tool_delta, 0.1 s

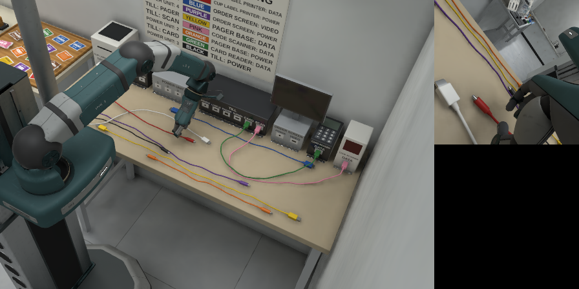R -53 1163 1110, -15 99 8, -47 0 -88, 12, tips 17 28 106, 18 66 108, 6 43 74. Base. Camera 2039, 5 74 67, 100 -6 0

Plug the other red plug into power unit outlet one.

R520501506501500504500t500500500i500501500m500500500 B500500500
